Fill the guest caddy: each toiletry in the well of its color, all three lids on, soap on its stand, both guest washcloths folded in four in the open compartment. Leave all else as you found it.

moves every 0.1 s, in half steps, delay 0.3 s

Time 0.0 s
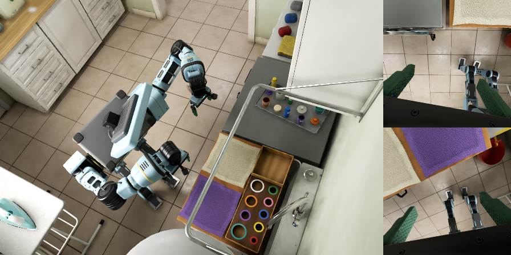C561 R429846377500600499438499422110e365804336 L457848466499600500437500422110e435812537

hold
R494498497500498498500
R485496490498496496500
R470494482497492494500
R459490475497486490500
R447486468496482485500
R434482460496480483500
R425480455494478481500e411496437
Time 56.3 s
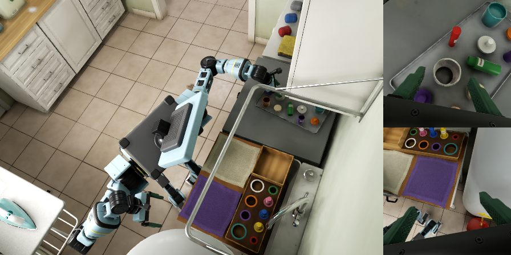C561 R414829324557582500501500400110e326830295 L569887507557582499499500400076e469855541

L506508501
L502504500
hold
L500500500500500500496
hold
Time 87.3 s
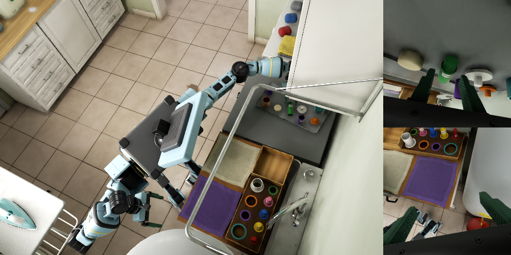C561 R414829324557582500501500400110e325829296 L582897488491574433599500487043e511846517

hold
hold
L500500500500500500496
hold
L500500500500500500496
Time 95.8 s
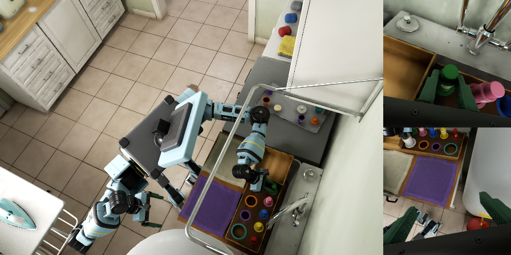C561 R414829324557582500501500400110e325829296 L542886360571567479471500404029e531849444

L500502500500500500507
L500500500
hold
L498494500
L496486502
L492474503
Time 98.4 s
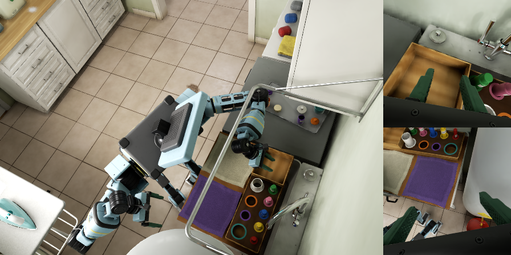C561 R414829324557582501501500400110e326829296 L542870385568570478469500405046e533842468

L516500603504502504503
L515500602502502504500
L512502604502502504500
L512502604502502504500
L513504602501502506505
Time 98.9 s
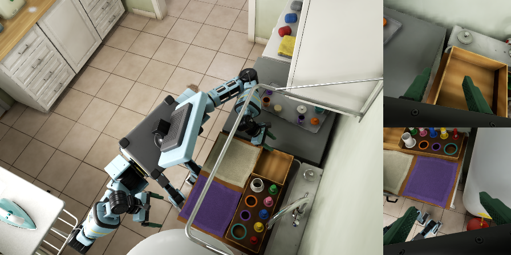C561 R414829324557582501501500400110e326829296 L546869416564573477467500406056e523843501

L511506602503502506500e404508586
L508508604504502504500e401516571
L508508606502502504500
L508510604502502504505
L506510603504502504500
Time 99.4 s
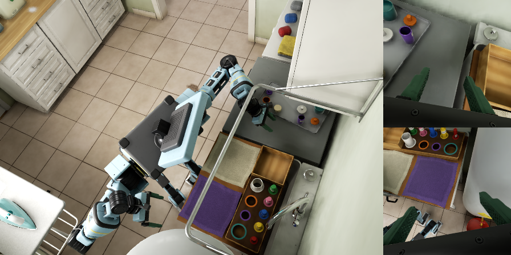C561 R414829324557582501501500400110e326829296 L549871444560576477464500407061e498843528

L502512603504502504500e412512528
L498516602502504504500e413518522
L494520602502504504500e416514517
L487526595504502504500e426512510
L478532584504500504500e429512506
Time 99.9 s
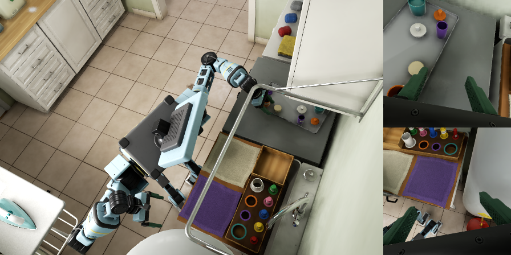C561 R414829324557582501501500400110e326829296 L550873473557579477462500408066e471846541

L474532566502500504500e437512503
L474532549
L480524534502502502500
L485516524
L493508511
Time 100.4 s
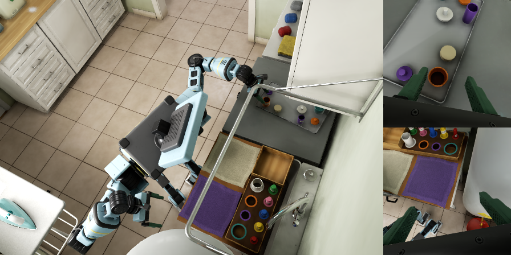C561 R414829324557582501501500400110e326829296 L545881495553581477460499408066e450850543

hold
hold
L500500500
L500502500
L504508498
L511516495
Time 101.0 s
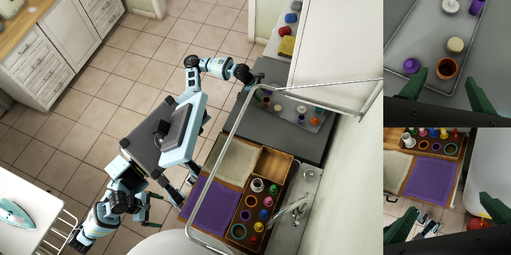C561 R414829324557582500501500400110e326829296 L543884499552582477460500409066e444851543

L517524492
L521530490e522510501
L521534490e524514499
L521534490
L517526492
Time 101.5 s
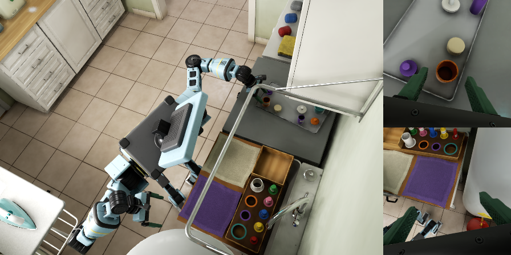C561 R414829324557582500501500400110e326829296 L545888498552582477460500408066e446851543

L513516493
L506510499
hold
hold
L500498500500500500496
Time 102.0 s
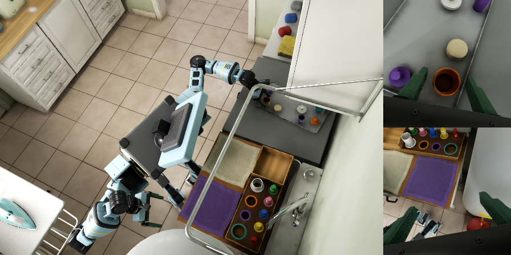C561 R414829324557582500501500400110e326829296 L550895496552582477460500408066e452853543

hold
L500500500500500500496
L500500500500500500496
hold
L500500500500500500496
hold
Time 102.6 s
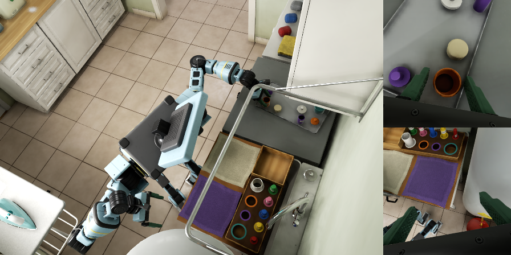C561 R414829324557582500501500400110e326829296 L550895496552582477460500408062e452853543

L500500500500500500496
hold
L500500500500500500496
hold
L500500500500500500496
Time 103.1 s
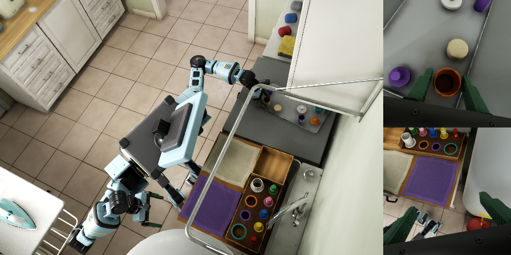C561 R414829324557582500501500400110e326829296 L550895496552582477460500408050e452853543

hold
L500500500500500500496
hold
hold
hold
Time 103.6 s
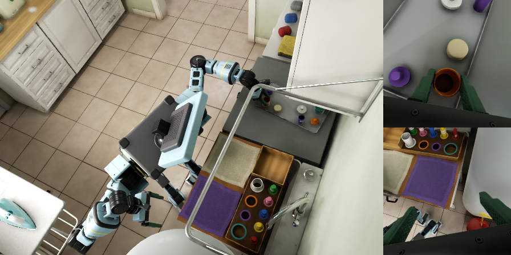C561 R414829324557582500501500400110e326829296 L550895496552582477460500408043e452853543

L500500500500500500506
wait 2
L500488500
L500472500
L498456498e504492500
L501442492e512492499
Re496500502 L504438468e528488499
L505442442
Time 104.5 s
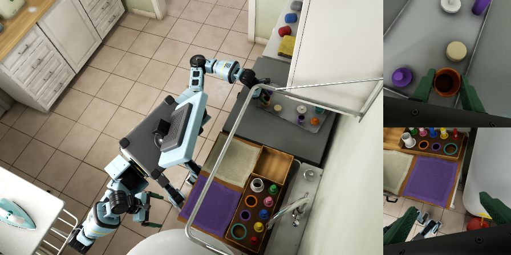C561 R414829324557582500501500400110e326829296 L550891496552582477460500408042e452852543

L507452418500502500500
L509464402
L504474396e585486481
L498478397498502500500e583492477
Re502502498 L492480396e586490470
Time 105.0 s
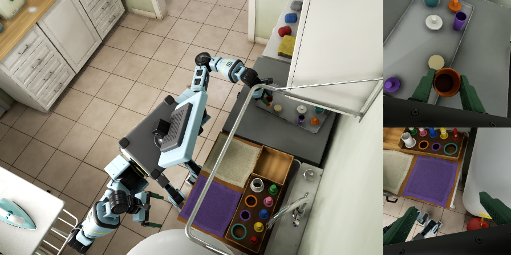C561 R414829324557582500501500400110e325829296 L551877485552582477459500409042e462848543

L488482396e591490462
L482486395
L480484397500502500500
L475488399
L471488398
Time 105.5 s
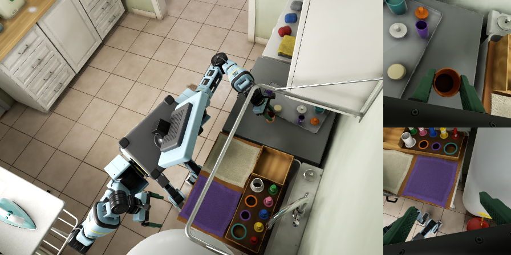C561 R414829324557582500501500400110e325829296 L549871453552582476458500409042e486845535

L469490398498502500500
L469490398
L469490400
L469492398e569488387
L469492400500502500500e556484382
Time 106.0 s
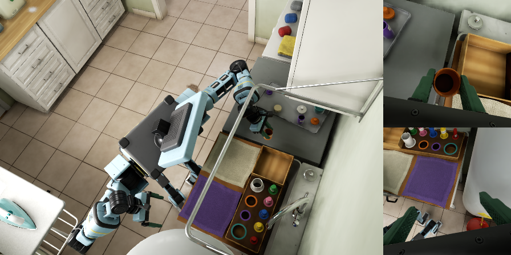C561 R414829324557582500501500400110e325829296 L542868426552582475457500410042e511842516

L467492400e546486382
L465494401e535490383
L465494401e524486380
L463496401
L461498401500502500500
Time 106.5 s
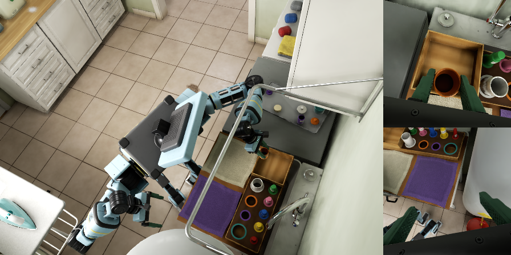C561 R414829324557582500501500400110e325829296 L535866401551582475457500410042e529839486

L461500401
L461504403e488476396
L459510405498502500500e481468405
L460514407e476482409
L463530415e475504417
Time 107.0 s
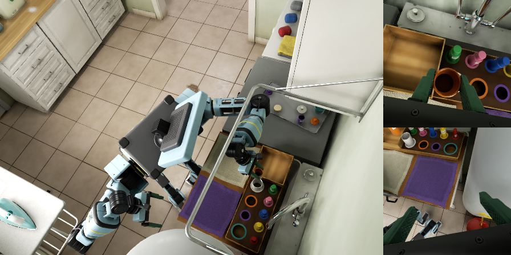C561 R414829324557582500501500400110e325829296 L524865371551582475456500410042e533837453

L470546430
L483556456
L494558481
L498546496
L500532500
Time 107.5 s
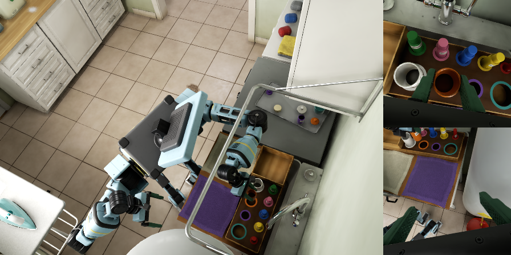C561 R414829324557582500501500400110e325829296 L514874348551582475456500410042e527834429

L500514502
hold
L500500500502500500500
hold
hold
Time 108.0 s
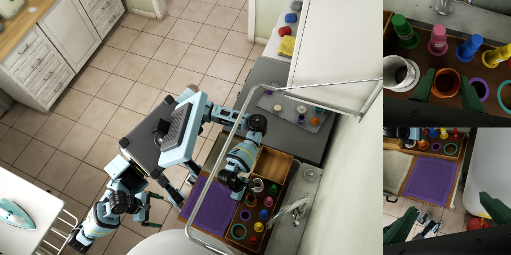C561 R414829324557582500501500400110e325829296 L514883347551582474455499410042e526841427

L500502500
L500504500
L498506500
L498506500
L500508500
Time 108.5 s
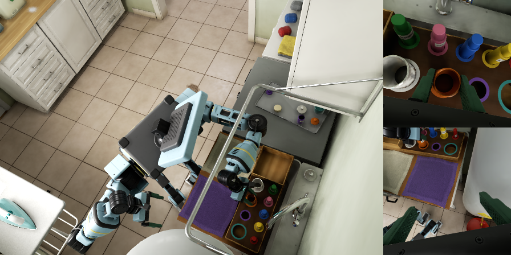C561 R414829324557582500501500400110e325829296 L514883347551582475455500410042e526841427

L500512500
L500514500
L500516500e502500502
L500516500
L500512500
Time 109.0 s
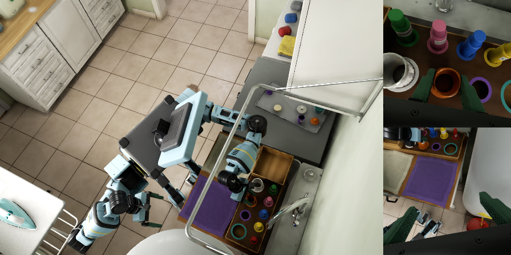C561 R414829324557582500501500400110e325829296 L514886347551582475455500410042e526842426

L500510500
L500508500
hold
hold
hold
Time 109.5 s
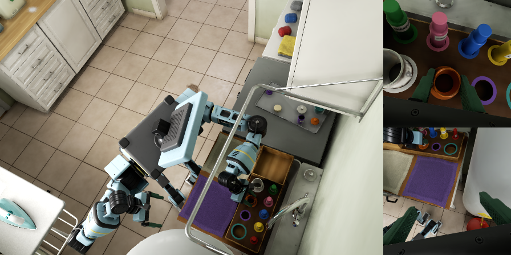C561 R414829324557582500501500400110e326829296 L514889347551582475455500410042e526843426

L500500500500500500512
hold
hold
hold
L498496502
L494490503
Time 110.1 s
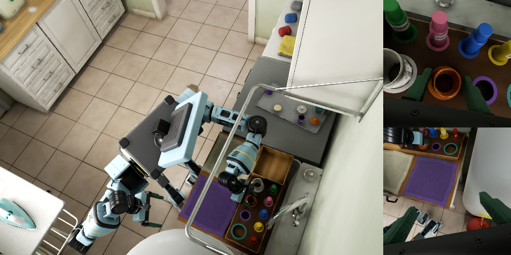C561 R414829324557582500501500400110e325829296 L514889347551582475455500410054e526843426

L489480505
L485470508
L483466508
L483466508
L485470508
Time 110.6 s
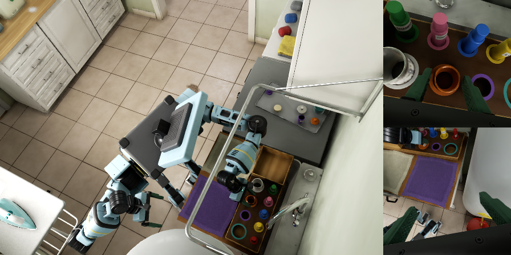C561 R414829324557582500501500400110e325829296 L512886348551582475455500410054e526843426

L489478507
L494486503
hold
hold
hold
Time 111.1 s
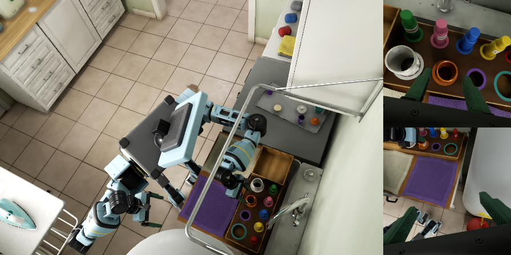C561 R414829324557582500501500400110e325829296 L509879350551582475455500410054e526839426

L505496511
L512492521500498500500
L522486537e514486538
L529482550500498500500
L537476565500496500500
L542474575500496500503
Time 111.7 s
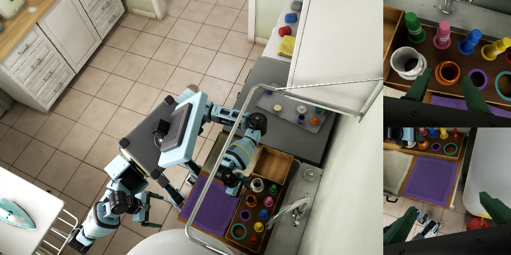C561 R414829324557582501501500400110e325829296 L509877352551582475456500410054e527838428

L547472582500496500500
L549474586500496500500e513492596
L550478588502496500500e507492601
L552484588502494500500e500500605
L552490590500494500500e494506608
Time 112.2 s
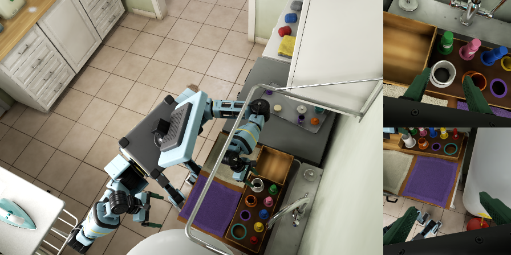C561 R414829324557582501501500400110e325829296 L520871370552582476459500409057e532836448

L552496590500494500500e488514609
L554500591e478514608
L554504589500496500500e470514607
L552506588500494500500
L554508591500494500503
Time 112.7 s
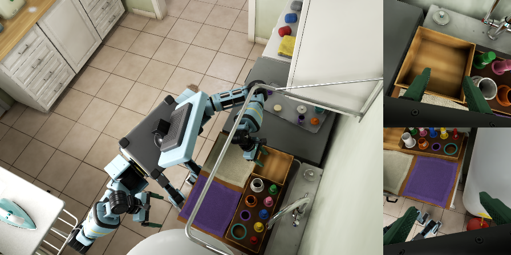C561 R414829324557582501501500400110e325829296 L532867392553582478462500407057e531836477

L554508589500494500500
L554510589
L557514587502496500500
L559514587500494498500
L561518583500494498500
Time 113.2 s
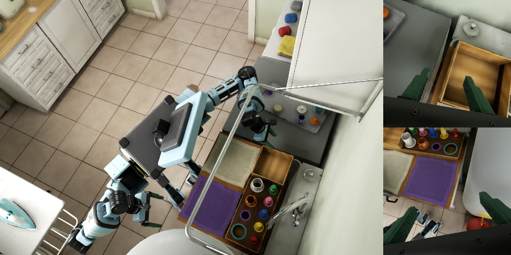C561 R414829324557582501501500400110e325829296 L548869419554582481467499406060e520841505

L561520581500494500500e459508544
L564526578e466512534
L566528572500496500500
L567532564500496500500
L566534556500496500500
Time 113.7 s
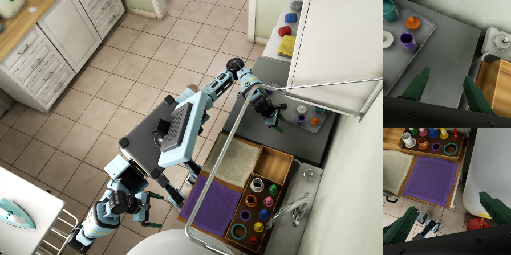C561 R414829324557582501501500400110e325829296 L564873443554582484471500404060e506843522

L557530547500496498500
L546524537
L533516528500498500500
L522512519
hold
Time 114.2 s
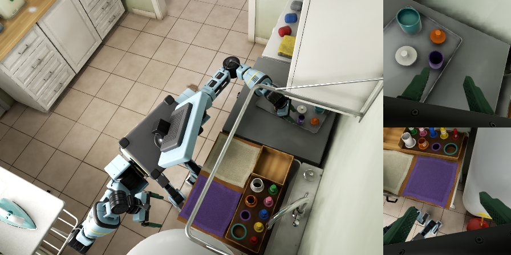C561 R414829324557582500501500400110e325829296 L582882460555582485475499403060e501844526

L502502502
hold
hold
L506506499
L510516497
L517526494
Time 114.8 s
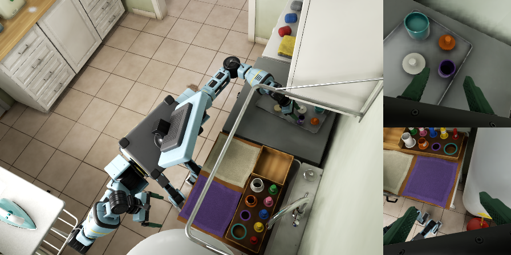C561 R414829324557582500501500400110e325829296 L587885464555582485476499403060e501844526

L523532495
L523534495
L521532494
L519526496
L513518495
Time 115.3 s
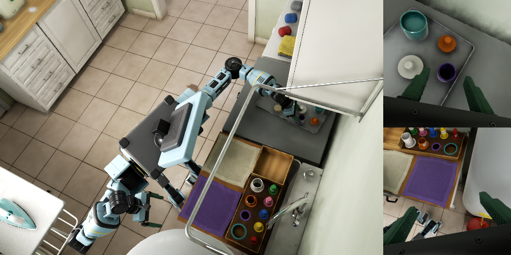C561 R414829324557582500501500400110e325829296 L590889463555582485476499403060e504844524

L506510499
hold
hold
L500500500500498500496
hold
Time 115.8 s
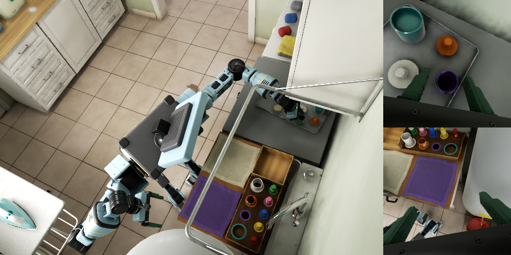C561 R414829324557582500501500400110e325829296 L595896462555582485476499403060e507845521

L500500500500500500496
hold
L500498500500500500496
hold
L500500500500500500496
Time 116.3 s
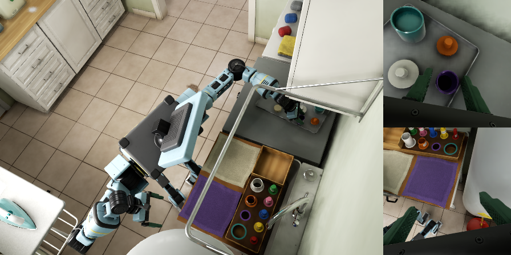C561 R414829324557582500501500400110e325829296 L595896462555582486476499403052e507845521

hold
L500500500500500500496
L500500500
L500500500500500500496
hold
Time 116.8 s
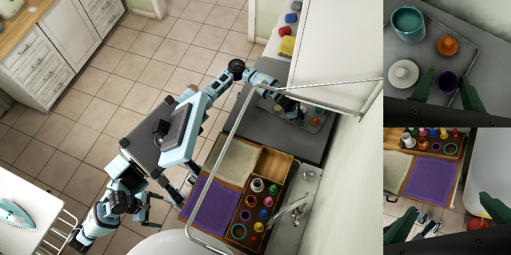C561 R414829324557582500501500400110e325829296 L595896462555582486476499403044e507845521

L500500500500500500496
hold
L500500500500500500496
hold
hold
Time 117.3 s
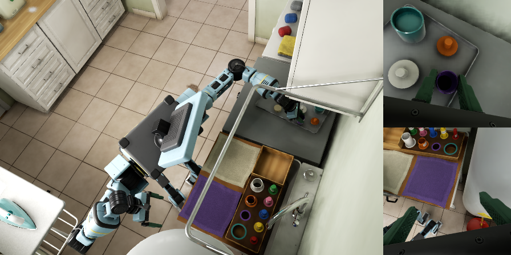C561 R414829324557582500501500400110e325829296 L595896462555582486476499403035e507845521

L500488500
L500474500
L498458498
L494444495
L482438484500502500500
L463438468
L445448451500504500500
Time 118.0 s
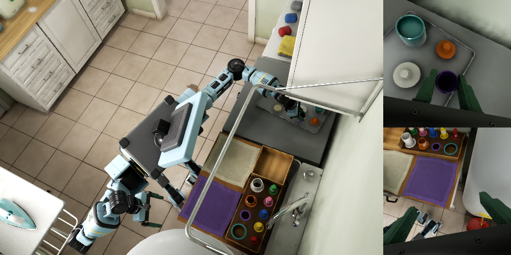C561 R414829324557582500501500400110e325829296 L594889462555582486476499403035e507844521

L432460440
L429470434500504500500
L430474430500506500500
L430478428
L432482426500504502500
